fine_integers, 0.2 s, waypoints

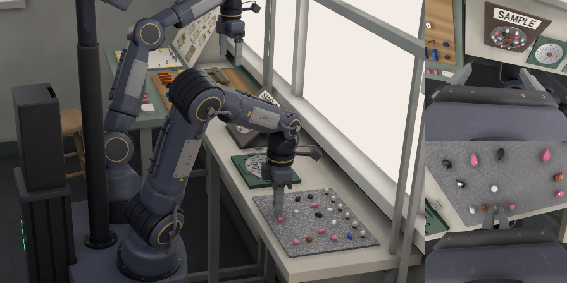R 400 -186 28, 0 0 -100, -33 -94 1, 10. L 492 351 259, 0 0 -100, 0 -100 0, 110. Base. Camera -297 -1476 857, 34 85 -41, 93 -37 1
40025,-18552,2824,30926,-5237,-11,1047,49151,35078,25895,31411,0,-36,11000,0,0,0

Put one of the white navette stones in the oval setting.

40299,-17634,5004,31114,-4064,47,37,49120,35090,25910,31414,0,-40,11000,14,2,0
